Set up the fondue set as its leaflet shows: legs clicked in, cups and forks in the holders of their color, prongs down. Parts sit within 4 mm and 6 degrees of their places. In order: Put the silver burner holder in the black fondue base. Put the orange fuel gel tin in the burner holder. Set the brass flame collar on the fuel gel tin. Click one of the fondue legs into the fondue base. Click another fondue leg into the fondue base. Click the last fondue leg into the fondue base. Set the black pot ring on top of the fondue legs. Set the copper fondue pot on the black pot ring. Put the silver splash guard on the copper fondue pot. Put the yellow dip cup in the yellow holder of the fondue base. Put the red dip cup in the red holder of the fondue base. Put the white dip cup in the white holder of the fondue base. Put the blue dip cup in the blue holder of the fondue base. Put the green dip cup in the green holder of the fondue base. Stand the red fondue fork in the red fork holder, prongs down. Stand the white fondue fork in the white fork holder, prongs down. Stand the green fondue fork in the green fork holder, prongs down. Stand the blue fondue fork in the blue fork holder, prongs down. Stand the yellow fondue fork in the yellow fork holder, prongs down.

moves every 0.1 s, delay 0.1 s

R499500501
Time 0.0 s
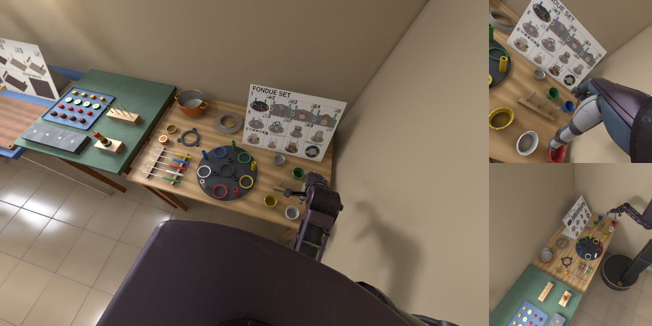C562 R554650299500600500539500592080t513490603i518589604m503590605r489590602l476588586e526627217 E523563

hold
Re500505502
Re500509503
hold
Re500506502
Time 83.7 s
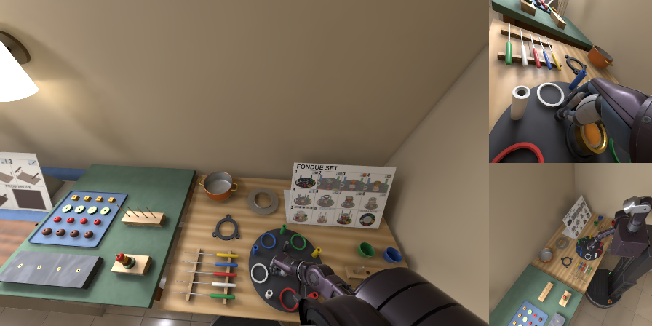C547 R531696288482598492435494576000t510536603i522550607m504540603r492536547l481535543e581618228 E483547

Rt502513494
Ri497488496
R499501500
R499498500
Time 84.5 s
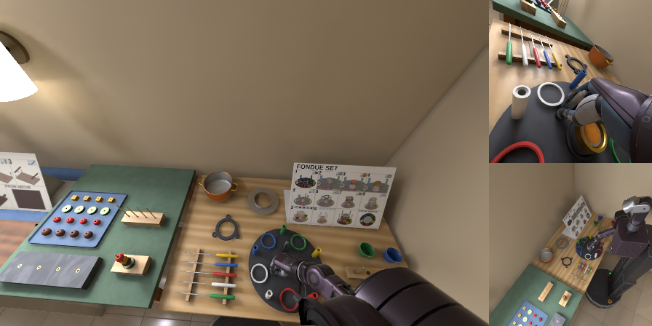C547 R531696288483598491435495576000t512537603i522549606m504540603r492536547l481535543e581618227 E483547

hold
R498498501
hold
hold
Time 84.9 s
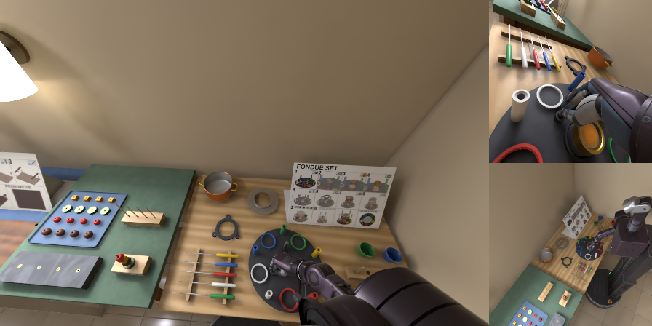C547 R530694288483598491435495576000t512537603i522549606m504540603r492536547l481535543e581617227 E483547

R499502501
R499505501t500512495i496490496
R499506501
R498506501
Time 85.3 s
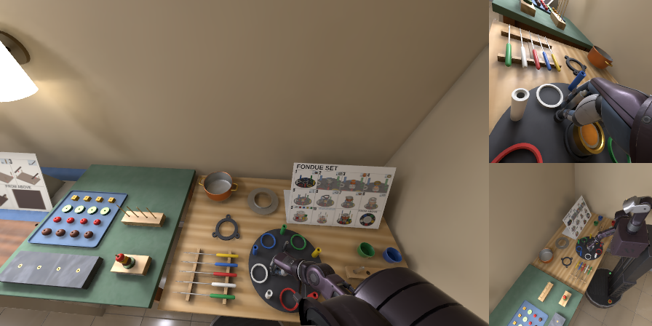C547 R531695288482598491435495576000t512536603i522549606m504540603r492536547l481535543e581617227 E483547

R498503501
hold
hold
R499501501t499509497i498492498m500497499
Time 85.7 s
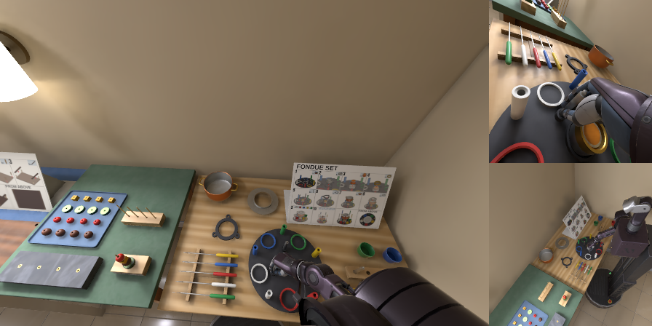C547 R531696288482598491435495576000t512536603i522549606m504539603r492536547l481535543e581618228 E483547

Rt500503499i499497499m500499500
Rt500499500i500501500m500501500
Rt500497500i500504500m500503500
Rt500495500i500505500m500506500
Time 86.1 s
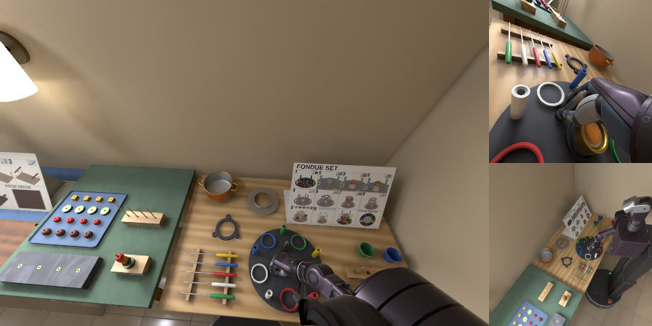C547 R531697288482598491435495576000t512535603i522550606m504540603r492536547l481535543e581618228 E483547

Rt500487501i499512499m500519502r500500501l501498502
Rt500487501i499511498m500523502r500498505l500499502
Ri497508498m501522501r500499504l500498505
Rt500495500i498501499m502507500l500499504
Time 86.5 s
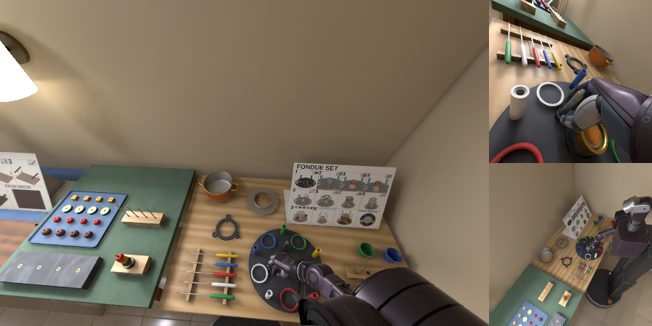C547 R531696288482598491435495576020t512525604i522560606m504555604r492535549l482534544e581618228 E483547

Rt500497500i499498500m502498500r500498503l500500502
R498499500i500497501m501495501r500498503l501500501
R498495500501500499500r500499503l501500501
R497491500502500498500l501499502
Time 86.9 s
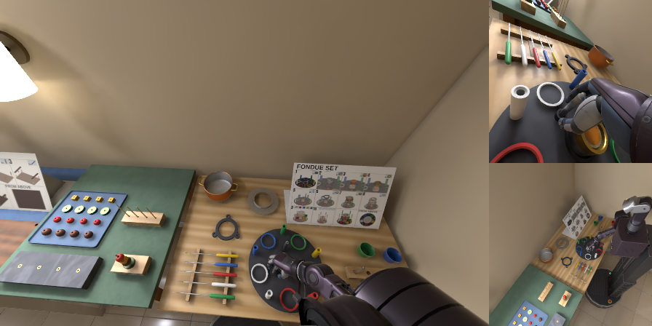C547 R531696288482598491435495576029t512520604i520561605m506561605r492533553l482533548e581618228 E483547

R497491500502500496500m500499500l500500501
R497494500502500495500r500501501l500500501
R497496501502500495500l500500501
R497496501502500495500
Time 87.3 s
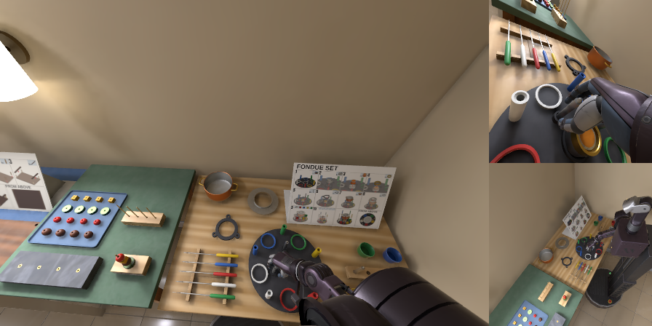C547 R530694289487599494435496576028t512519604i520560605m505560605r492533555l482533549e579618224 E483547

R497496501503500495500
R497496500503501495500
R497496501502501495500
R497496501502500495500
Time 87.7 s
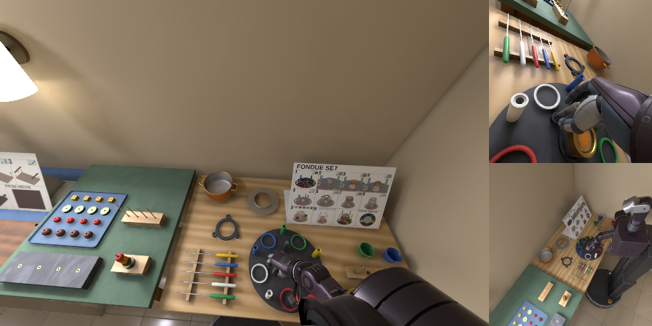C547 R530692289494600498435497576028t512519604i520560605m505560605r492534555l482533550e575619221 E483547

R497496501502500496500
R498496501502500496500
hold
hold
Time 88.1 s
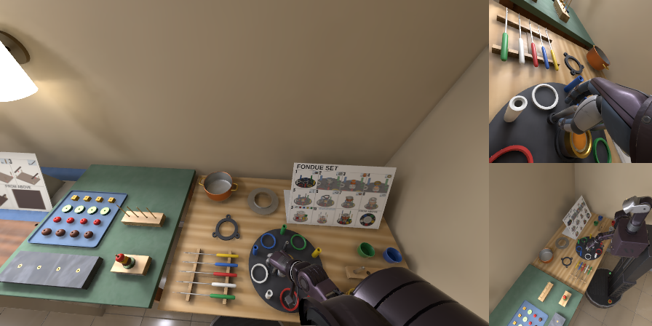C547 R529690289499600500435499576028t512519604i520560605m505560605r492534555l482533550e572620218 E483547

hold
Rt500504500i500494500m500495500
hold
Rt500504500i500494500m500495500
Rt500504500i500494500m500495500
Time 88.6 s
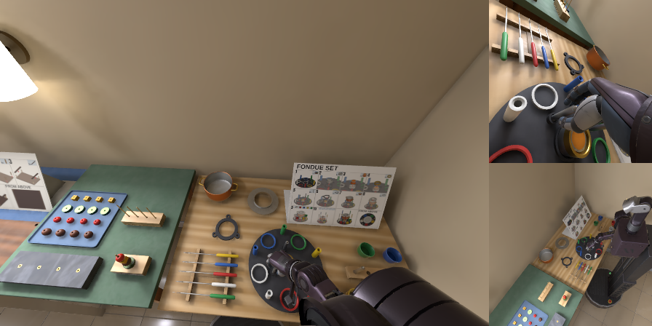C547 R529690289499600500435499576022t512521604i520556606m505556605r492534555l482533550e571620218 E483547

Ri500494500m500495500
Rt500503500i500494500m500495500
R499500500t500504500i500494500m500495500
Rt500504500i500494500m500495500
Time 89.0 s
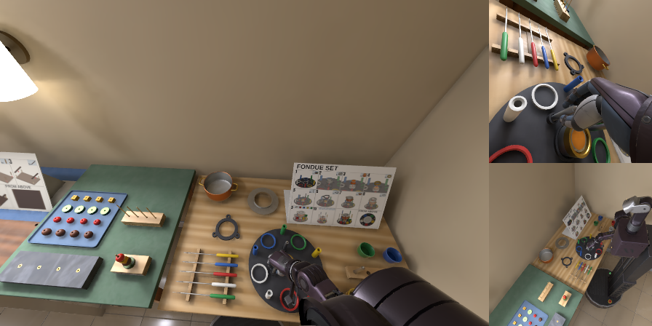C547 R529690289499600500435499576011t512525604i520548606m505550605r492534555l482533550e571620218 E483547

Rt500504500i500494499m500495500
Rt500501500i500496499m500498500
Rt501505498m500498498r500500499l500500499
Rt501508498i499498499m499498498r500500497l501500498
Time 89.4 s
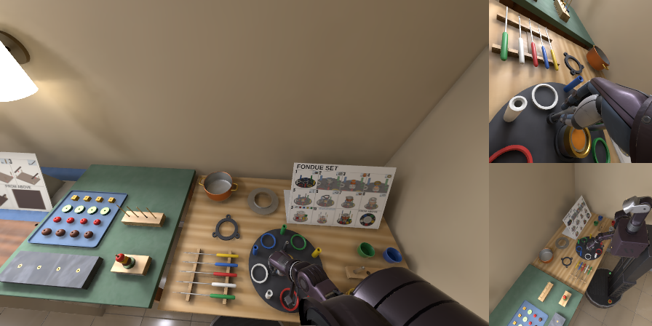C547 R529690289499600500435499576006t512526605i520544606m506547606r492534555l482533550e572620218 E483547

Rt501510497i499497499m499496498
Rt501506499m500497499l501500498
Rr500500498l500500498
Rm500496499
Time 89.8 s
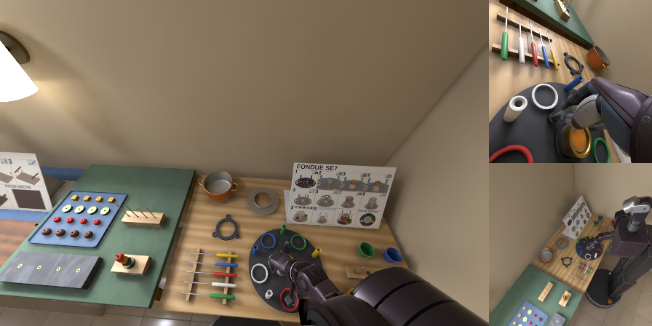C547 R529690289499600500435499576004t512529604i521544606m505547605r492534553l483533548e572620218 E483547

Rr500501498l500501499
hold
R499502500t501510497i498495498m500495497l500501499
R499506500t501514496i498494498m500494497r500501498l500501498
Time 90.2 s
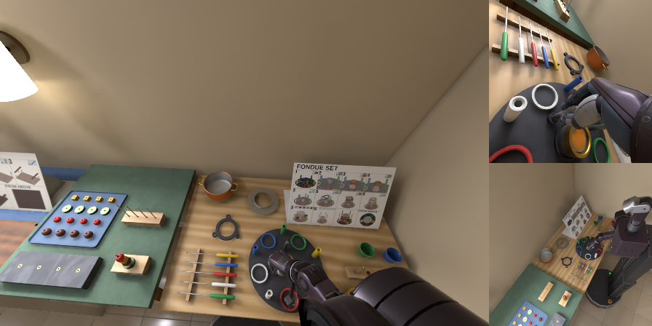C547 R529690289499600500435499576005t513528605i521544606m505546606r492535551l482533546e572620218 E483547

R499509499
R500511499t502515495i498493498m499493497r500500498
R500511499t502516494i498493497m499492496r499501498l500501498
R500508499t502518493i498492496m499491495
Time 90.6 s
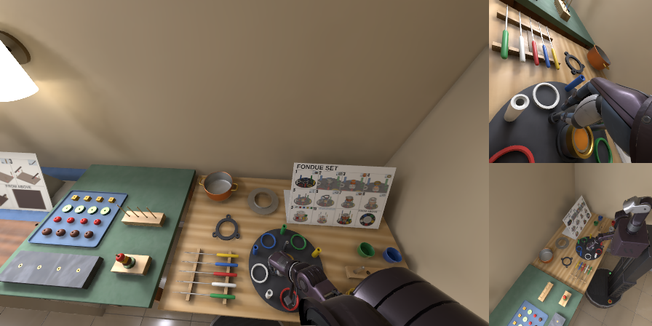C547 R529692289499600501435499576002t513529604i520543606m505546605r492535549l482534544e572621218 E483547

R500504499t501517493
R500501499i498493497m500490496r500500499
R499498500m500489495
R498496500
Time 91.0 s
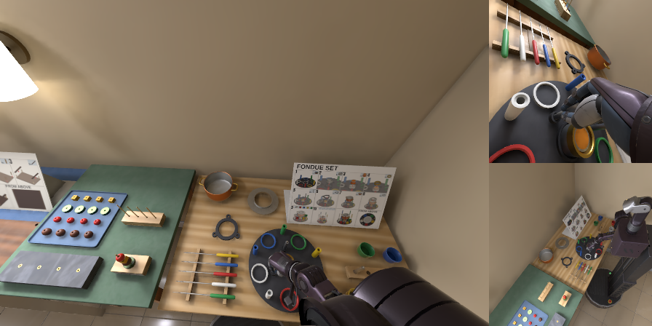C547 R530692289499600501435499576001t513531604i520541605m504548605r491536547l482535543e572621218 E483547

R498494501
R498493501
R499494501t500514495m500488494
hold
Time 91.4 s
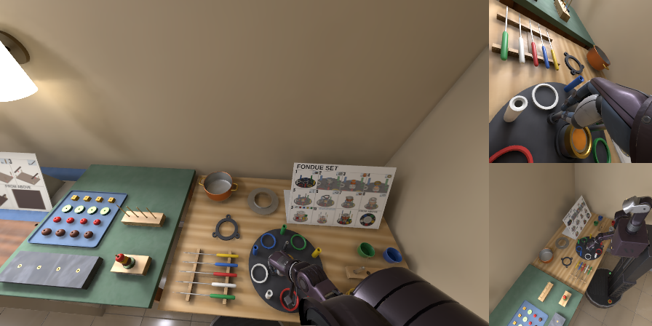C547 R529690289500600500435499576001t513531603i520542605m504547606r491536547l482535543e571620218 E483547

R499499500
hold
hold
R499495500
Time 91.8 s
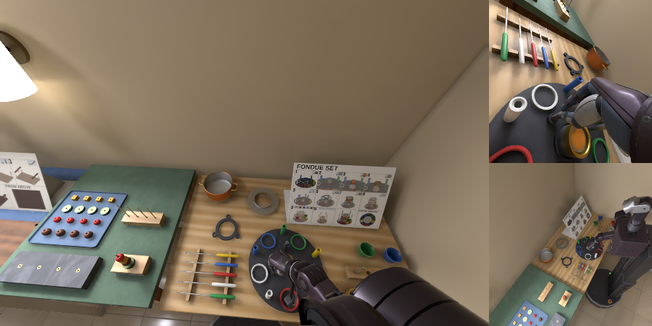C547 R529690289500600500435499576000t513531604i520541605m504547605r491536547l482535543e572620217 E483547

R499491500
R499491500
hold
Rt499515494i498495498m501488494
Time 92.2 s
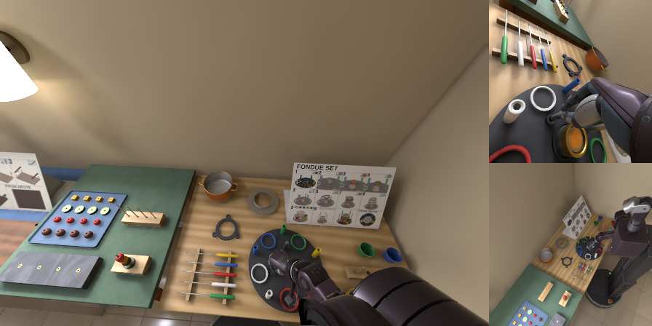C547 R529687289500600500435499576000t513531604i520541605m503547605r491536547l482535543e572620217 E483547

R499500501
hold
Rm499489494
hold
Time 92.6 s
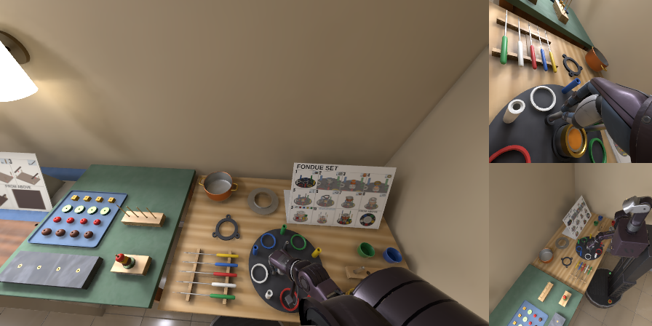C547 R529687289500600500435499576000t511531604i519540604m506549606r491536547l482535543e572620217 E483547

R499502500503500499500
R499504499505500499500i499497499m500485492
R499507498504500499500
R499509499
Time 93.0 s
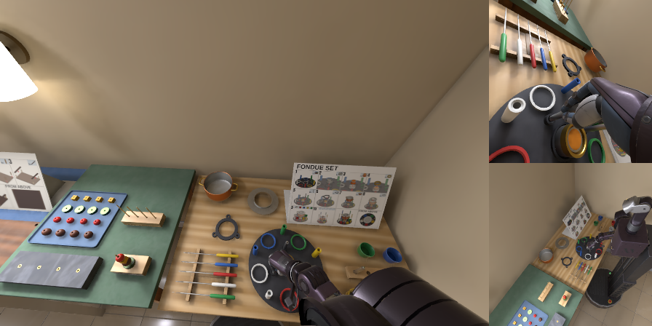C547 R529688289500600504435497576000t511532603i519539604m504549606r491536547l482535543e571620216 E483547

R499510500501500500500t502514494i499499499m499487493
R499510500
hold
R501508499t503512496i499497499
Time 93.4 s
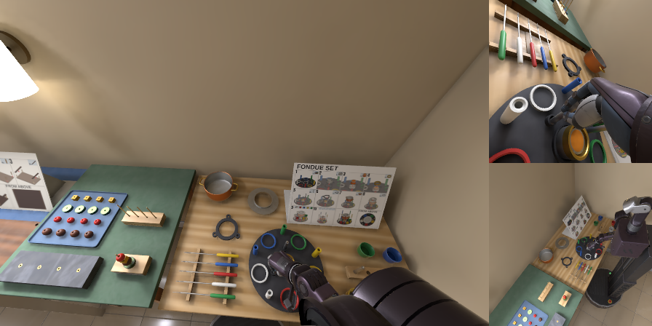C547 R529690290500600507435495576000t510533602i519540604m508551606r491536547l482535543e571620216 E483547

hold
hold
R501502499t504511496i500499499m496484492
R501498499499500499500i500501500m496483492
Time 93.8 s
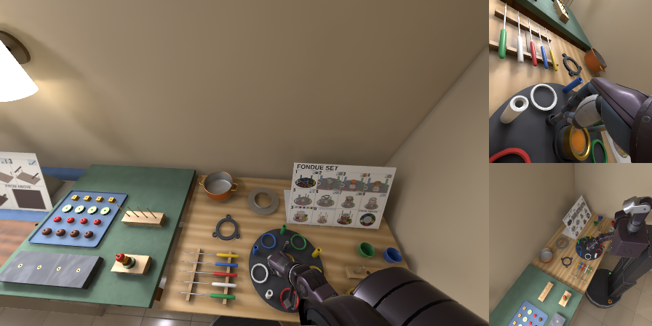C547 R529691289500600506435495576000t510533603i519538604m509552607r491536547l482535543e571620216 E483547

R501495499
R499494499t504512496i500501501m495482491
R498495500t503507498i501504502m495486493
Rt504508498
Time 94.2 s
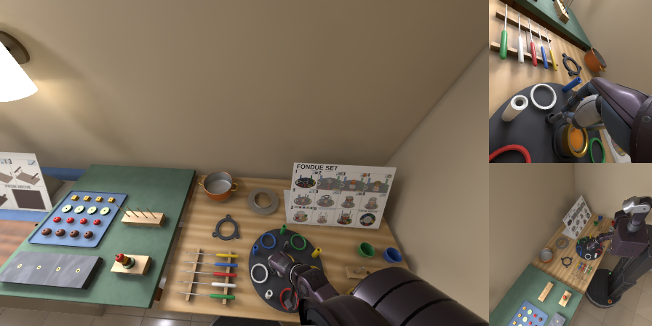C547 R529689289501600506435496576000t511532603i519538604m509551606r491536547l482535543e571619215 E483547

R499499501m496484492
Rt501510496i501501500
Rt499512496i500498499
R499499500501500500500t498515494i498491496m504494497
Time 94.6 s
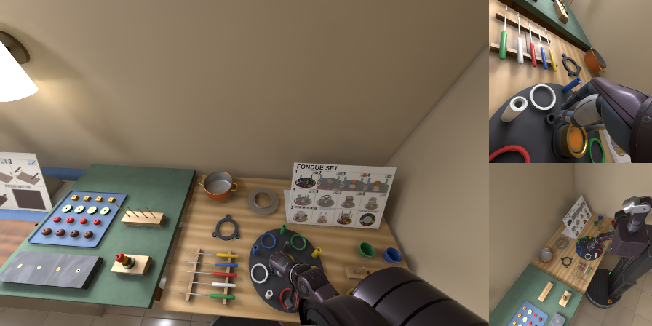C547 R529689289501600506435496576000t517532603i520543605m501544604r491536547l482535543e571619215 E483547

R499500499502500501500
R498500499502500502500t497512495m503494497
R499501500i496493497m500491496
R499502501501500500500
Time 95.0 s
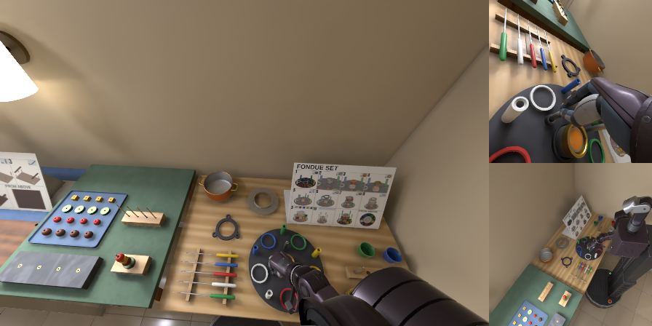C547 R529689289499600508435494576000t518534603i521541605m505547606r491536547l482535543e572619215 E483547

R499505501m500489494
R499506500
R499507500
R499505501
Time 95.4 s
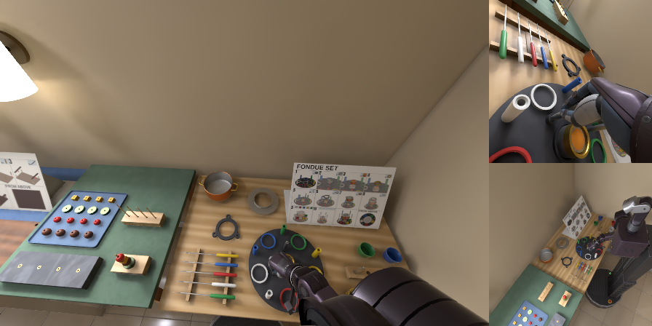C547 R529690289499600508435493576000t517533603i519542605m505548606r491536547l482535543e572619215 E483547

hold
Rt500513495i499494498
hold
hold
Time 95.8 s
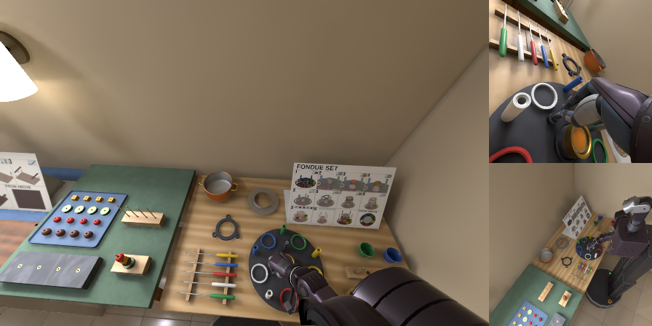C547 R529692289499600508435493576000t516533603i520541605m505548606r491536547l482535543e571620216 E483547

R499501500
R499502500
R499502500t501514494i498496498m499487494
R498502500
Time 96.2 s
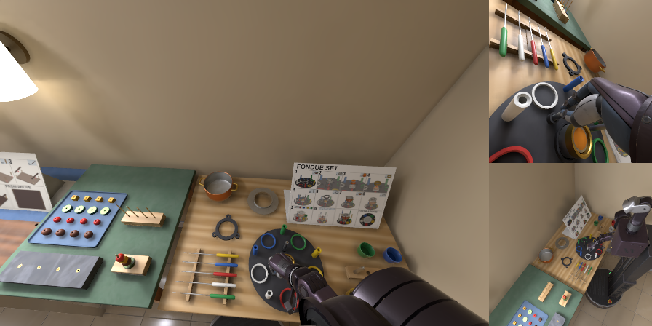C547 R529692289499600508435493576000t517533604i520541605m506548606r491536547l482535543e571620216 E483547

hold
hold
R499500500
Rm498486493
